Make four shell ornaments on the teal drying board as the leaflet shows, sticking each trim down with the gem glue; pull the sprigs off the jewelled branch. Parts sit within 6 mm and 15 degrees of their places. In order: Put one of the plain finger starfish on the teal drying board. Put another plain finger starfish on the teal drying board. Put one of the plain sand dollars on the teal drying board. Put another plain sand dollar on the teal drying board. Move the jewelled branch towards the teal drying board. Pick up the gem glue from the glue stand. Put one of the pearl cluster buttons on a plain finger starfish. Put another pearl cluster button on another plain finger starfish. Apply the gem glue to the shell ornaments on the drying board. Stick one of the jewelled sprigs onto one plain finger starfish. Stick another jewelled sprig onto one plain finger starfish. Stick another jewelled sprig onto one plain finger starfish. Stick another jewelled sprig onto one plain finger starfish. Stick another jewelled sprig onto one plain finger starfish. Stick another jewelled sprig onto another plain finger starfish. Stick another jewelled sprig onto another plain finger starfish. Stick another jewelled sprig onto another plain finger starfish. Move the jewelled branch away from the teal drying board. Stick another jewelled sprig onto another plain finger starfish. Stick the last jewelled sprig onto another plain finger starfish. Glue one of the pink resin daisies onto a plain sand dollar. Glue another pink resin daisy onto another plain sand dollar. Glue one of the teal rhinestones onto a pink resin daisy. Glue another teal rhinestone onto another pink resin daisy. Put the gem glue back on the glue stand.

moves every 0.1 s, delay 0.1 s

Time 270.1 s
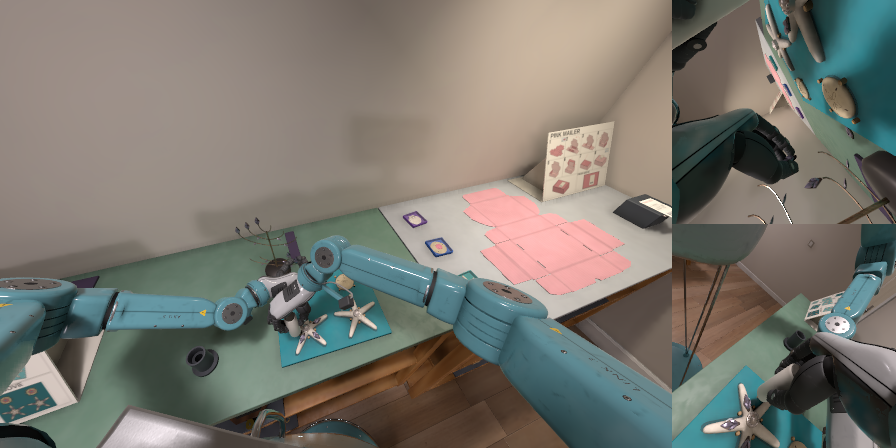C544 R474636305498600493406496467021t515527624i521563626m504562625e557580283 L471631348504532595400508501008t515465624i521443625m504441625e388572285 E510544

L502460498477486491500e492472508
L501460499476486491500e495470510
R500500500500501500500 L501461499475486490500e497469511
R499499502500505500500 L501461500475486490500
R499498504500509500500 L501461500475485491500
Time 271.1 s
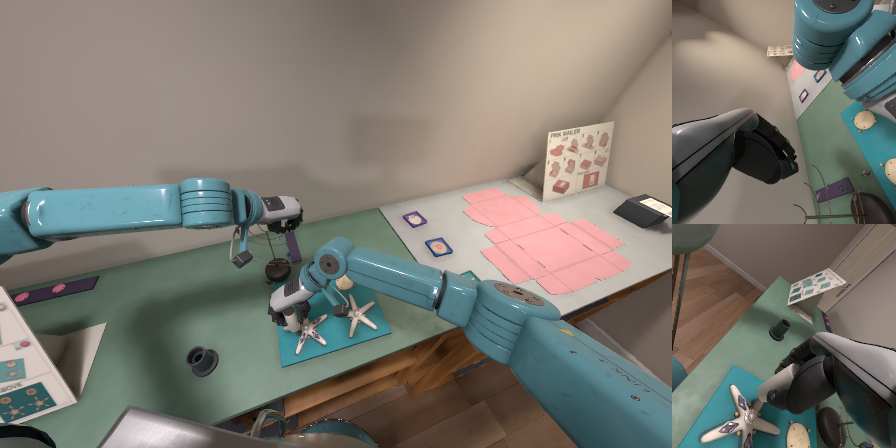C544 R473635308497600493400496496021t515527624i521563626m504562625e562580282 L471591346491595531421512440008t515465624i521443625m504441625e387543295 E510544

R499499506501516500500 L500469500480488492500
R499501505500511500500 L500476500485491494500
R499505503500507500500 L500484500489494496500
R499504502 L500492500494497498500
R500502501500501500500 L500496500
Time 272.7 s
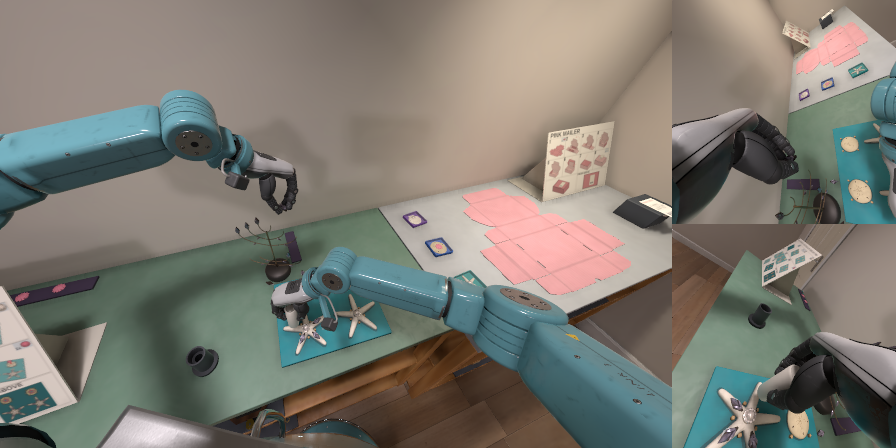C544 R473637311495600495402496519021t515527625i521563625m504562625e564582281 L472578344500600500434500425008t515465624i521443625m504441625e390537297 E510544

R500504500
R499504500
R500505500
R500500500
R501499500
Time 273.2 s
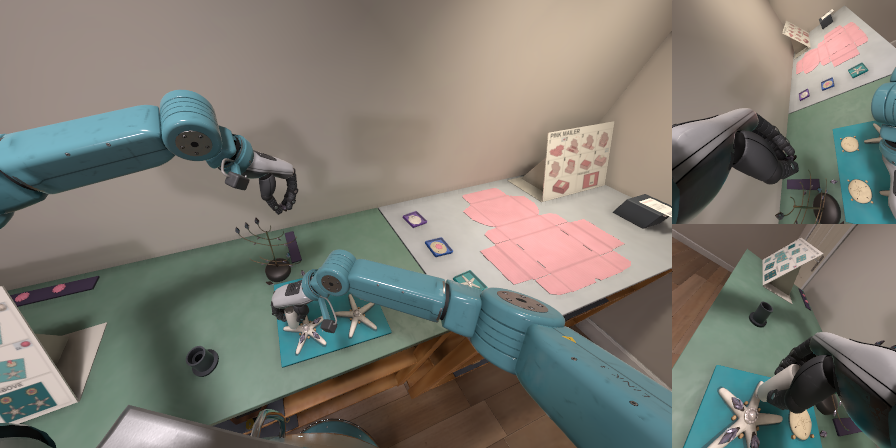C544 R472639311494600496402495519020t515527625i521563625m504562624e563583281 L472578344500600500434500425008t515465624i521443625m504441625e389537297 E510544

Rt502508498
hold
hold
hold
R500493500 L503507500500498499500
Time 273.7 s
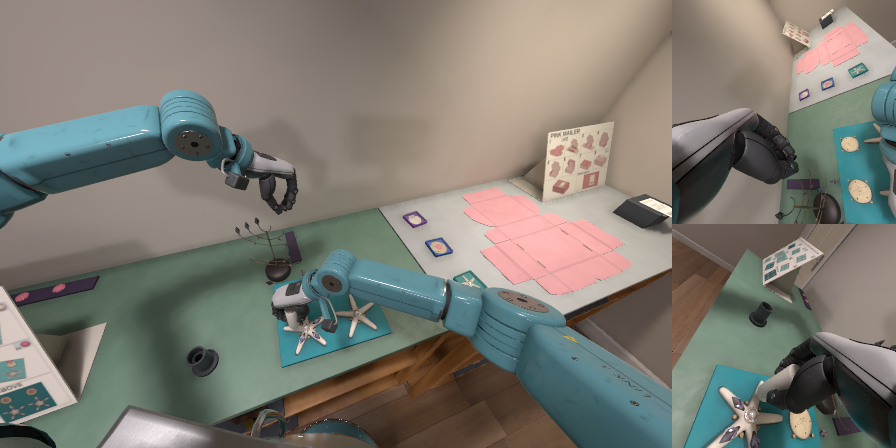C544 R473639311495600496402496519021t515527625i521563625m504562624e564583281 L472578344500600500434500425008t515465624i521443625m504441625e390537297 E510544

R502486499 L506516499500496499500
R512483498 L509526497500493499500
R525485496 L510535493500491498500
R536490493 L509544487500489497500
R544495492 L506550481500486496500
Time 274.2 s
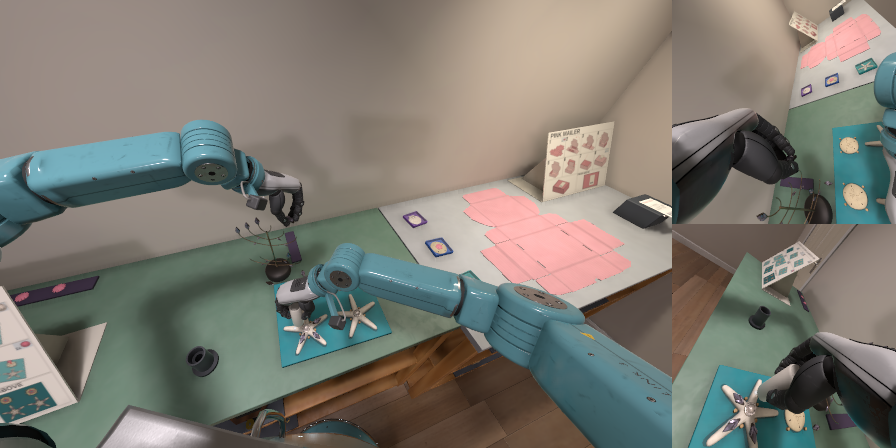C544 R478633309495600496402495519021t515527625i521563625m504562624e570581281 L475588343502600500442501419008t515465624i521443625m504441625e391542298 E510544

R547498491 L502553475500485496500
R548500491 L499553471500485496500e500528494
R544500491 L497552469499485496500
R539500492 L496551468499485496500
R533500494e527492487 L495550468500485496500
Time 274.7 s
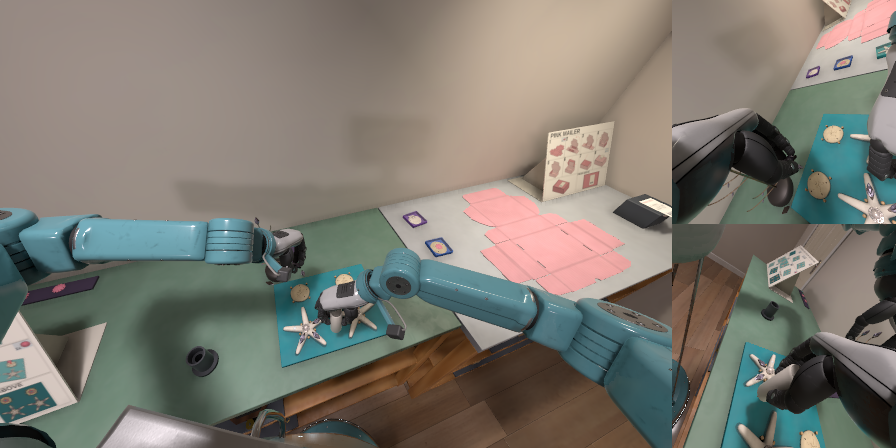C544 R502631305494600496402495519021t515527625i521563625m504562624e593579273 L476616330509600500466504406008t515465624i521443625m504441625e391557296 E510544

R528500495e522492489 L495549469500485496500
R521500496e516494490 L495545472500486496500
R515501497 L495540475500488497500
R508500499 L496535481500491498500
L498530487500493498500
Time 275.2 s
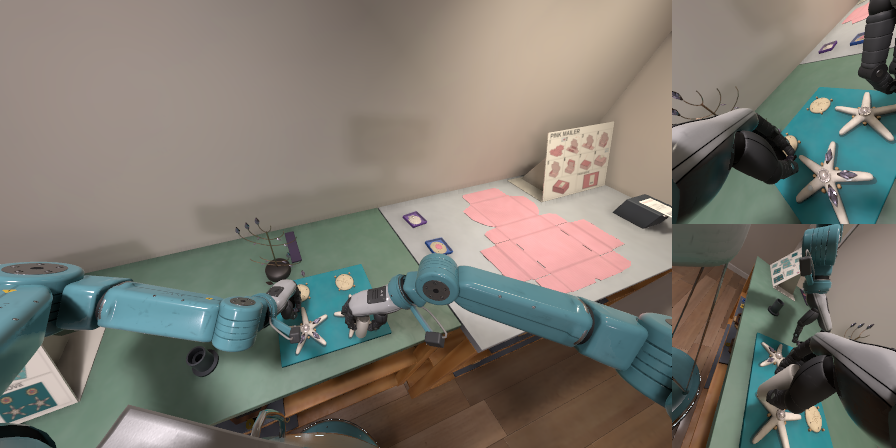C544 R516632302495600496402495519021t515527625i521563625m504562624e605576266 L474643313516599503494504400008t515465624i521443625m504441625e394577287 E510544

L499523494e505511497
R500500500 L499516498
L500509500
L500504500
hold
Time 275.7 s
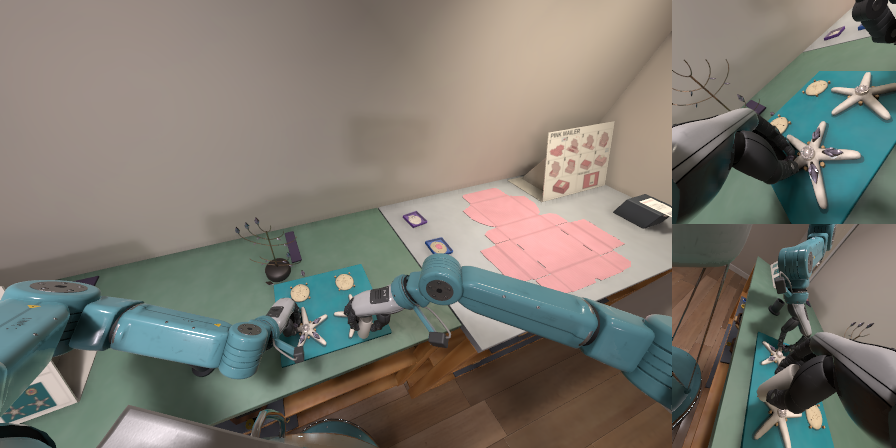C544 R517631302495600496402495519021t515527625i521563625m504562624e605576266 L473652310518598504498505400008t515465624i521443625m504441625e395581286 E510544

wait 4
L500501500
L500503500500499500500
L500505500
L499506500
L500505500
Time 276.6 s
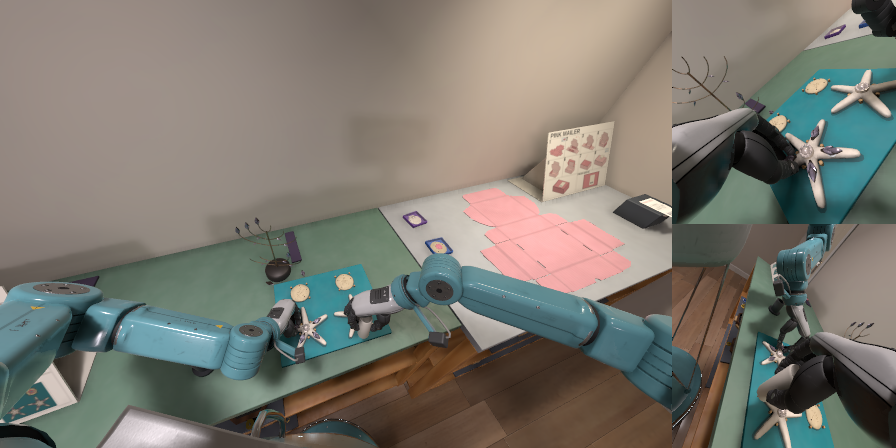C544 R517631302495600496402496519021t515527625i521563625m504562624e605576266 L473653310518598504499505400008t515465624i521443625m504441625e396581286 E510544

L500505500
L500500500
hold
hold
hold
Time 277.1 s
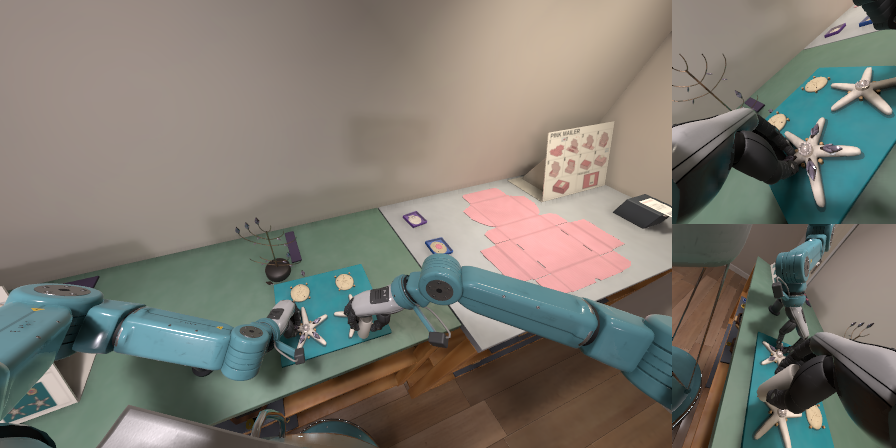C544 R517631302495600496402496519021t515527625i521563625m504562624e605576266 L473654310518598504499505400008t515465624i521443625m504441625e396582285 E510544

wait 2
Lt501499500
Lt500499500
Lt500501500i500499500
Lt500501500m500499500
Lt500502500i500498500m500497500
Lt500503500i500497500m500496500
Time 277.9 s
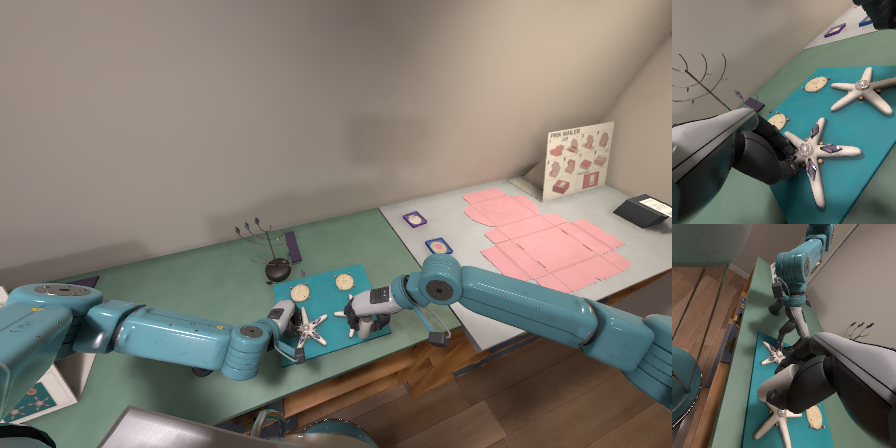C544 R517631302495600496402496519021t515527625i521563625m504562624e605576266 L473654310518598504499505400010t515466624i521442625m504441625e396582285 E510544

Li500496500
Lt500502500i500496500
hold
hold
hold
Rt502509498 L500491500501500501500
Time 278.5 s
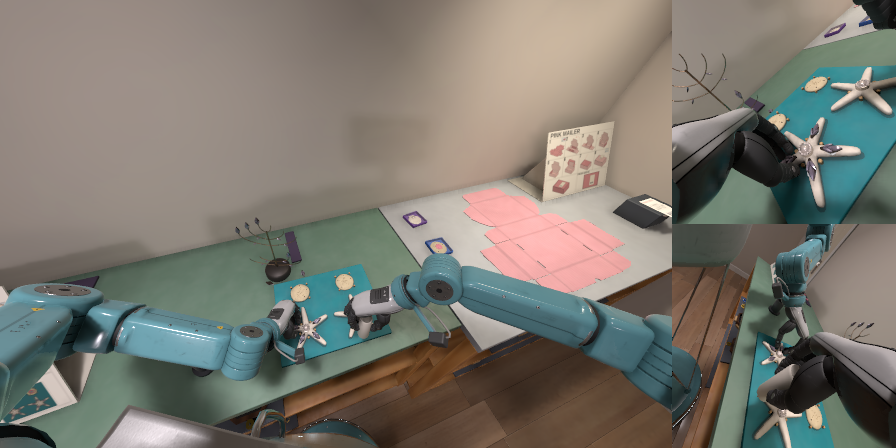C544 R517631302495600496402496519021t515527625i521563625m504562624e605576266 L473654310518598504499505400017t515469624i521437625m504437625e396582285 E510544

L499482501502501502500
L495479503505504505500
L491480506509508509500
L488480509514512513500
L485478512517515516500
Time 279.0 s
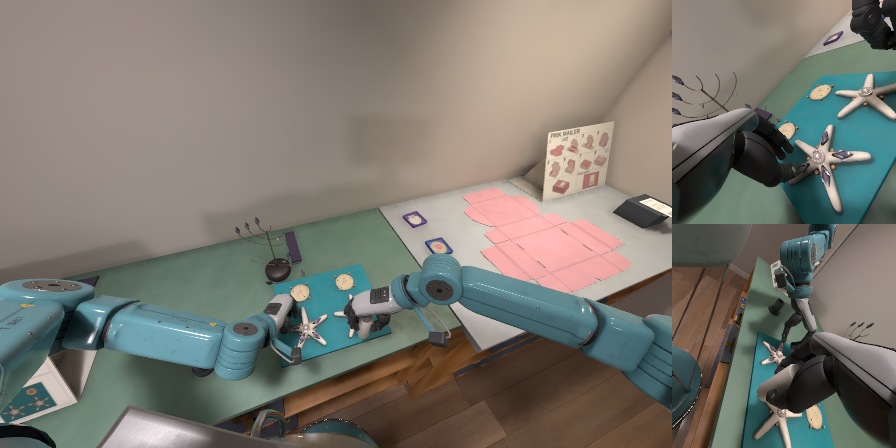C544 R517631302495600496402496519021t516527625i521563625m504562624e605576266 L471646312511599511492512401017t515469624i521437625m504437625e394579286 E510544

L481479513519516518500e490485501
L480480515520517519500
L479480515520517519500
R499500500 L479480515520517519500
R494499502500502500500 L480481515521517519500
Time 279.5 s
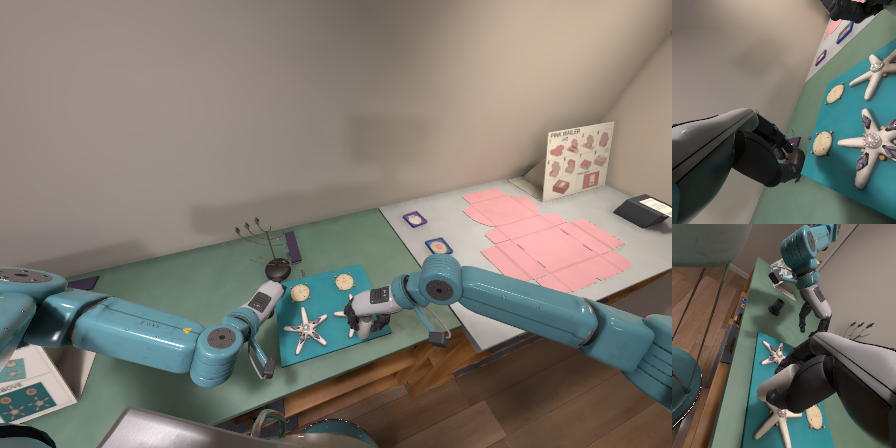C544 R517631302495600496402495519021t516527625i521563625m504562624e605576266 L459633322486586549452538421017t515469624i521437625m504437625e386569284 E510544

R487499505500505500500 L481480517521516519500
R479499509500508500500 L482479517520516519500
R473499511500511500500 L485478518520517519500e486480490
R467498513500514500500 L491477519520517519500e489481493
R462498516500515500500 L498476519520517519500
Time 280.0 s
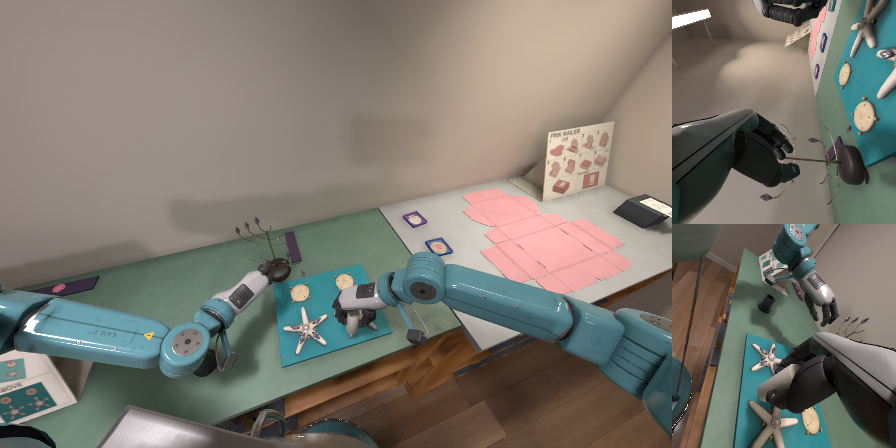C544 R507631306494600496405496532021t516527625i521563625m504562624e595580272 L450620332482553583418538458017t515469624i521437625m504437625e378560279 E510544

R459497517501516500500 L506477518520517518500
R459498516501516500500 L511478517520517518500
R462499515501515500500 L503479514520516519500
R466501513501514500500 L491480511519515518500
R472505510500511500500t500509498i499495499 L482487508516513515500
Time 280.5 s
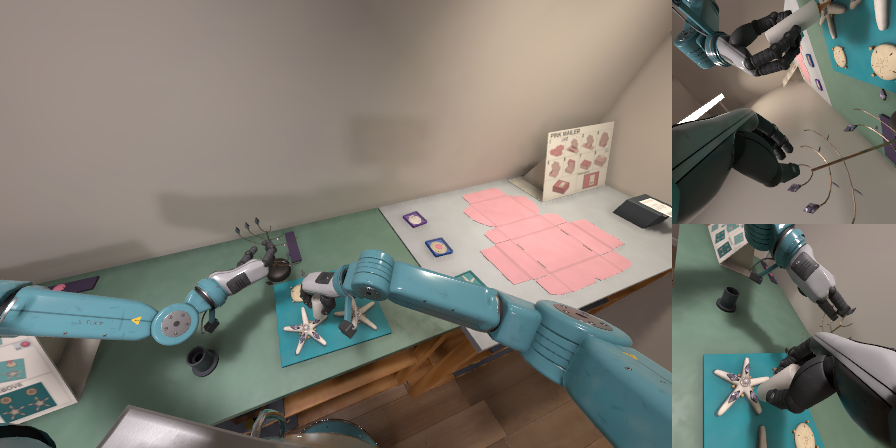C544 R487630314494600498417496555021t516527625i521563625m504562624e579584276 L453608341497518598402518494017t515469624i521437625m504437625e376556277 E510544

R479509508500508500500 L480494507512511511500
R489512505 L487498510507507507500
R497511501 L496500513
R500507500 L500499510
R500504500 L500499505
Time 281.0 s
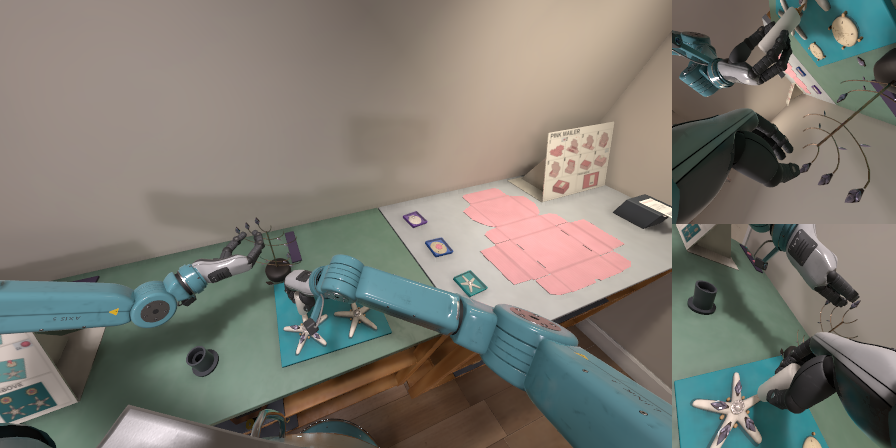C544 R478635318493600498424496565021t515527625i521564626m504562625e568588276 L446604346512500599401500512017t515469624i521437625m504437625e373551273 E510544

L500500501500500500500
hold
hold
hold
hold
L501500507
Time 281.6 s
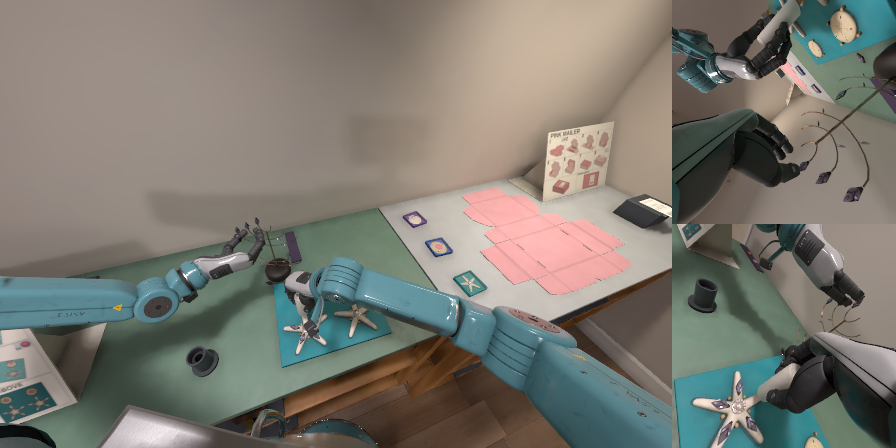C544 R478636318493600498424496565021t515527625i521564626m504562625e568588276 L446604348512500599401499512017t515469624i521437625m504437625e373552273 E510544

L501501514
L501501518
L501500518500500499500
L502499515e506500511
L501500511
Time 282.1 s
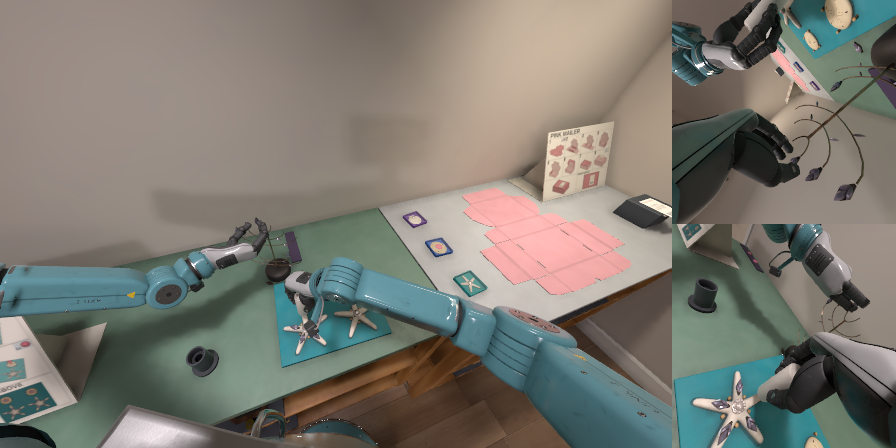C544 R478636318493600498424496565021t515527625i521564626m504562625e568588276 L447604356512500599401500512017t515469624i521437625m504437625e376553278 E510544

L501500507
hold
hold
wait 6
Lt500494500i500505500m500505500
hold
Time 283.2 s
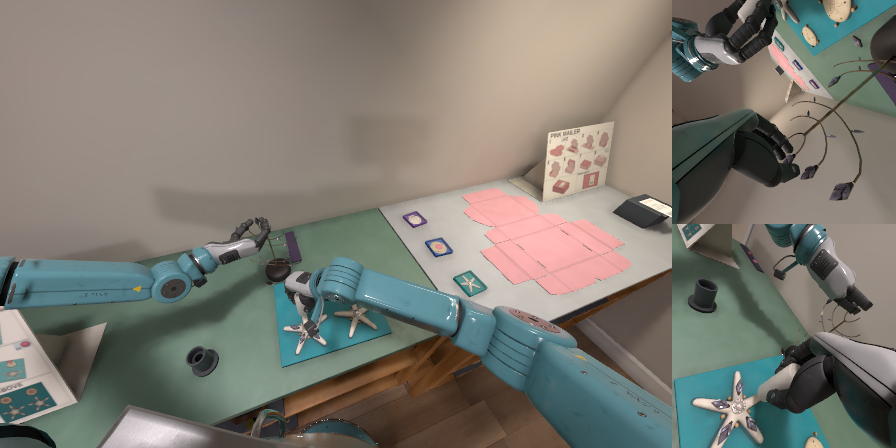C544 R478636318493600498424496565021t515527625i521564626m504562625e568588276 L447604358512500599401500512017t515469624i521437625m504437625e377553279 E510544

Li500505500
Lt500495500i500505500m500502500
Lt500499500i500501500m500501500
Lt500499499
L499498501
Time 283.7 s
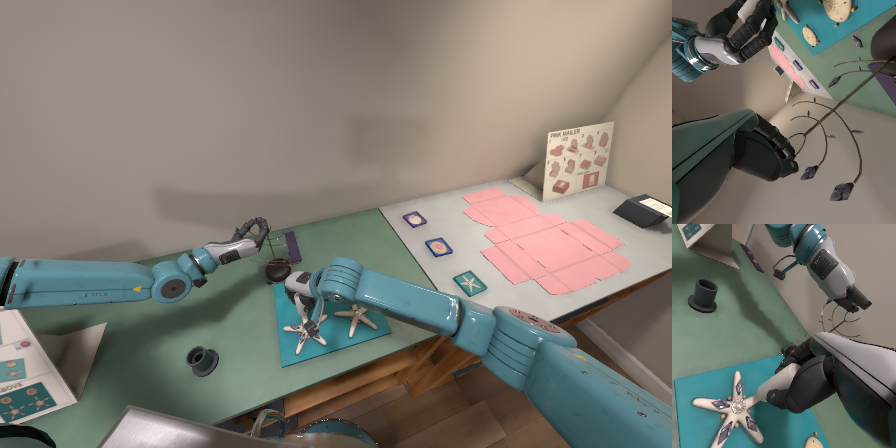C544 R478636318493600498424496565021t515527625i521564626m504562625e568588276 L447604358512500599401500512008t515464625i521442626m504441626e377553279 E510544

L499495501
L500494500
hold
hold
hold
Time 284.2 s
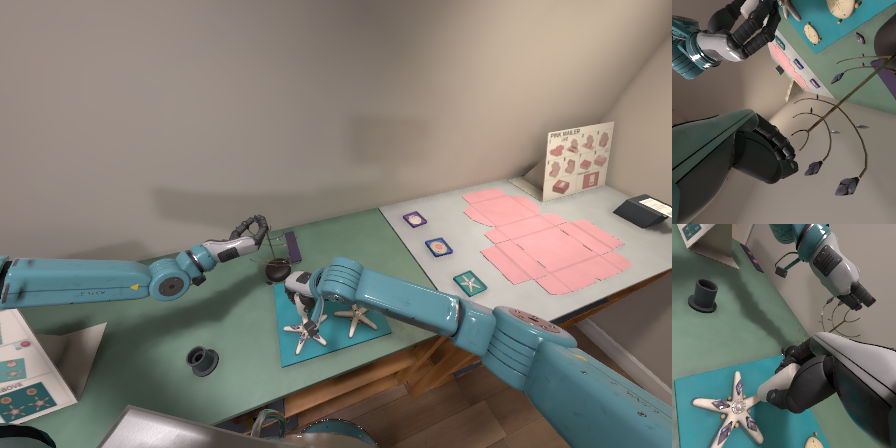C544 R478636318493600498424496565021t515527625i521564626m504562625e568588276 L447602358512500599401500512008t515464624i521442626m504441626e376552279 E510544

R500501501
R500503501
R500504500499500501500
R501505500
R501505501
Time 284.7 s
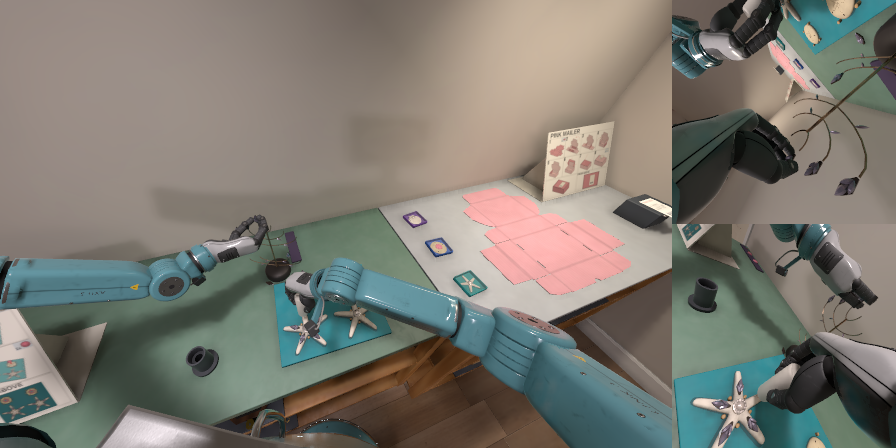C544 R478637318492600498424496565021t515527625i521564626m504562625e568589276 L447602358512500599401500512008t515464624i521442626m504441626e376552279 E510544

R500505500
R500505500
R500505500
R500505500
R500500500t499508498
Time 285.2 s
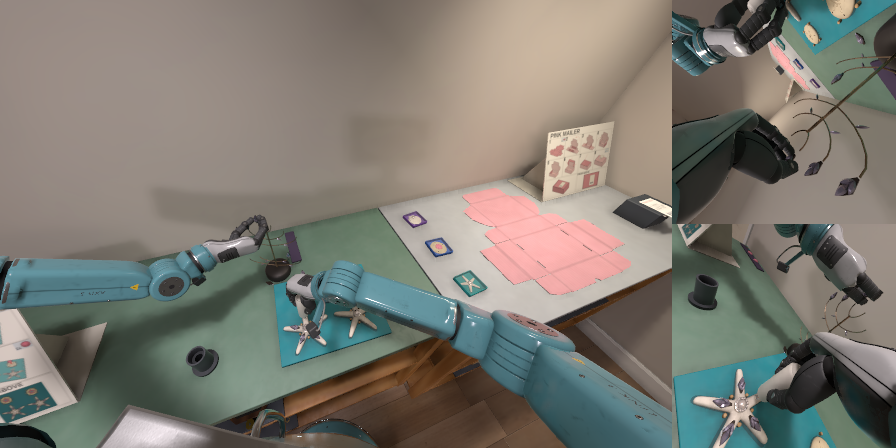C544 R478639318492600498424495565020t515528624i521564626m504562624e567590275 L447602358512500599401500512008t515464624i521442626m504441626e376552279 E510544

R501499500
hold
hold
hold
hold
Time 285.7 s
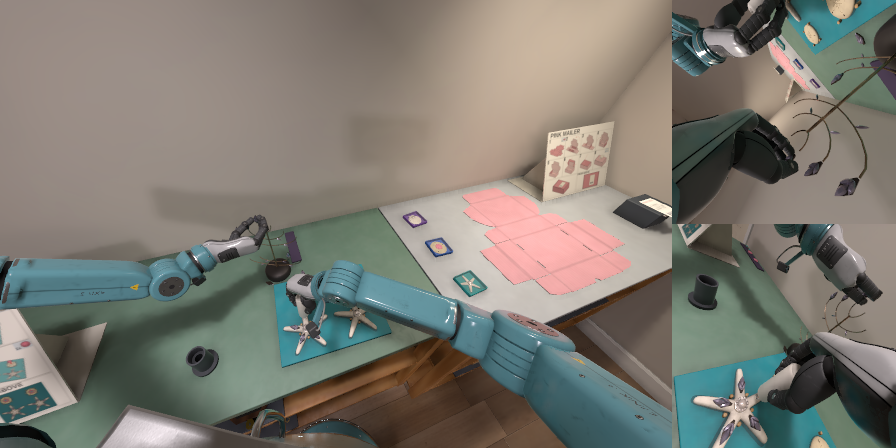C544 R478639318492600498424496565021t514528624i521564626m504563625e567589275 L447602358512500599401500512008t515464624i521442626m504441626e376552279 E510544

R501492500t501506499i500495499m500499500 L499498492
R504484500500501500500 L501497484499500500500
R514479502500503499500 L511498477496499500500
R526479504500506499500 L523500474492498499500
R539481506500509499500 L537503475486498497500t500499500
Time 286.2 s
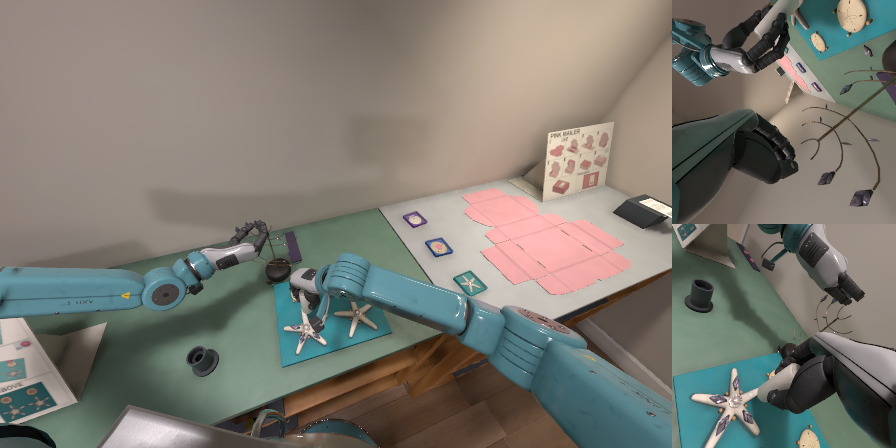C544 R483632319493600498426496567021t514527624i521564626m504563625e570588276 L450602350511504599401501510008t515464624i521442626m504441626e374551276 E510544

R548484508500510498500 L549506477482497497500e513506522
R552486509500511498500t502507499m501498499 L555508478480497497500e523508534
R552487509500511498500t502508498i500494498 L556509479479497498500e531507541
R552488508500511498500 L556510479478496498500
R552487508500511498500m500498499 L555510479479496498500
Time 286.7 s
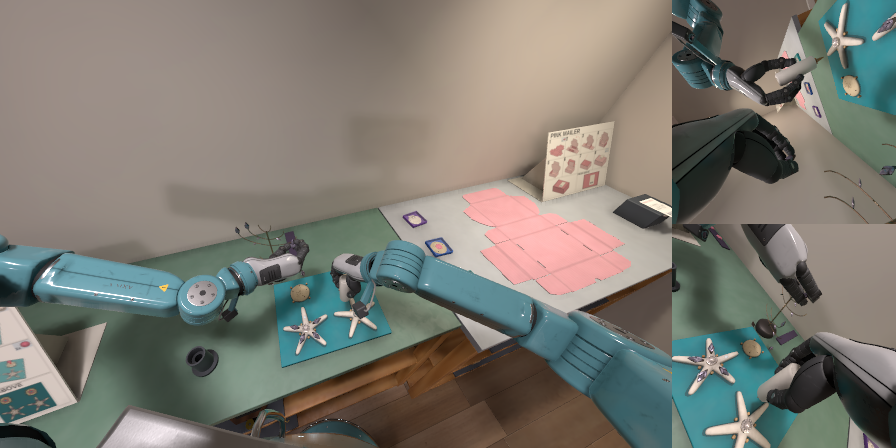C544 R509624323496600500441498581021t515528625i522564626m505563625e589584272 L477606338506537593400508503008t515464624i521442626m504441626e383554288 E510544

R553487508499511498500e533486487 L550509481481496498500
R552488508500511498500e531484486 L544508484483497498500
R548488508500511498500 L537506487485498498500
R544489507500509498500 L531505489488498498500e532502517
R537491506500508498500 L523504492491498498500
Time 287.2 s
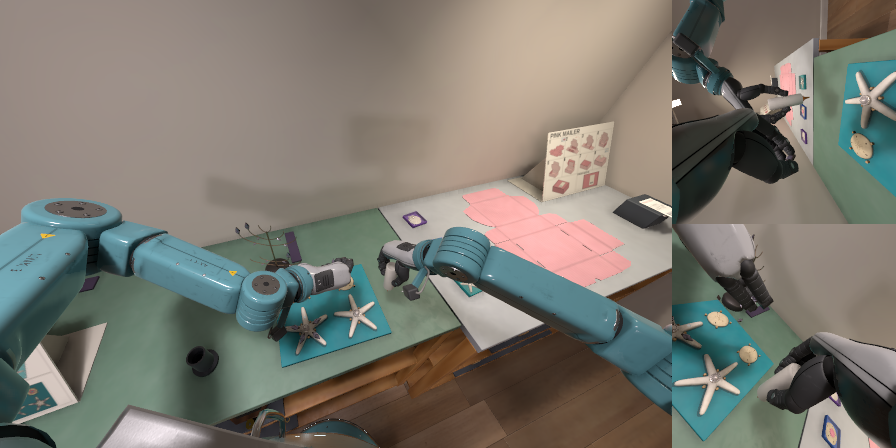C544 R539617327499600500460499592021t515528624i522564626m504563625e608577262 L502612327502566575401511493008t515464624i521442626m504441626e410559307 E510544

R531492505500507499500 L517503495494499499500
R523494504500505499500 L508502497
R517496503500503499500 L503501498499500500500
R509498501 L500500500
R503499501500501500500
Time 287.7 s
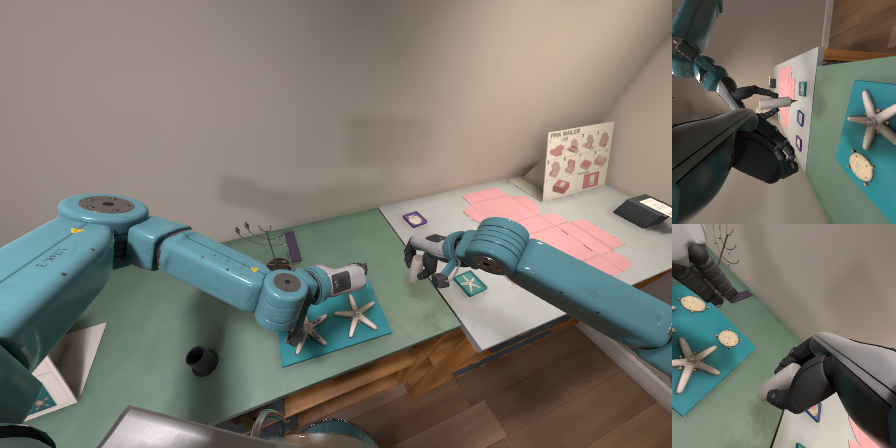C544 R550614329500600500467500595021t515528624i522564626m504563625e614573258 L507613325502570571401511492008t515464624i521442626m504441626e415560309 E510544

hold
hold
R500501499 L500501500
R500506500e498510499 L500505500e494521493
R500514500499500500500e496524499 L500513500e489546485
R499521500e495534499 L499522500499500500500e489559482
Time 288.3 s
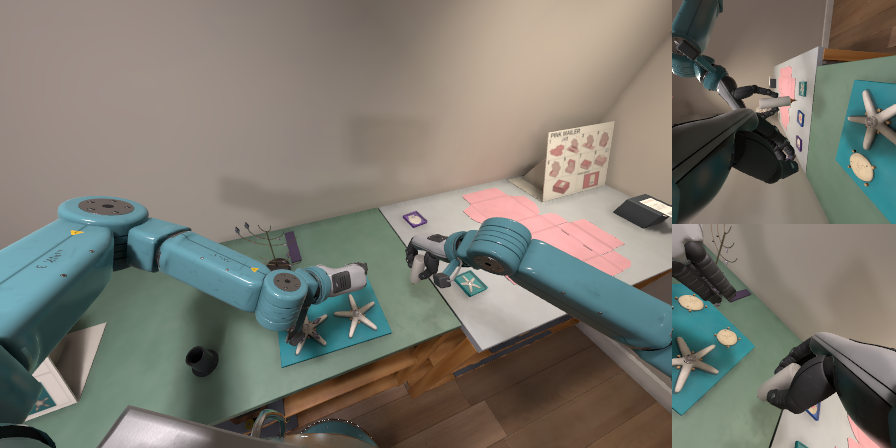C544 R550614329500600500468500595021t515528624i522564626m504563625e613574258 L507613325502570572401511492008t515464624i521442626m504441626e414563308 E510544

R500526500e495538498 L500526501e492560481
R500527500e495537498 L501527500e495556482
R500522500e496533499 L500523500e497548486
R500520500e497531500 L500520500e499544487
R500518500e497530501 L500518500e500544486
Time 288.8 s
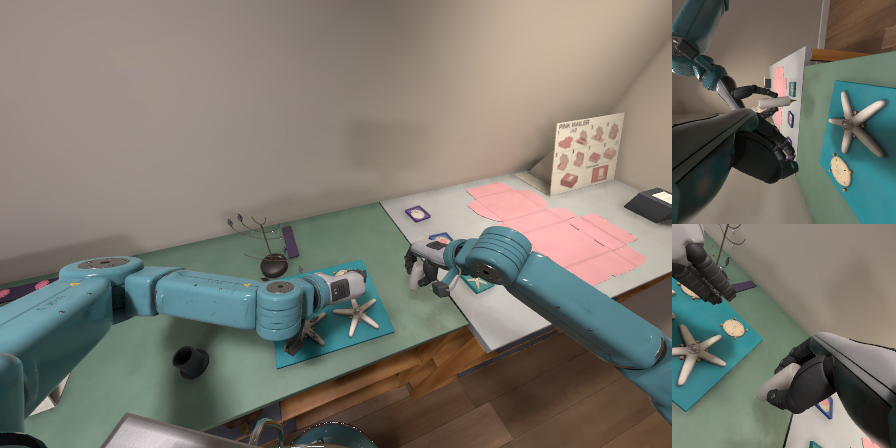C544 R549616325500600499468501595021t515528624i522564626m504563625e610582254 L506615322502571571401511491008t515464624i521442626m504441626e409581295 E510544

R500512500e496528502 L500513499501500499500e502542487
Re496518501 L500504499e502529487
Rt502509498 Le502512492
hold
hold
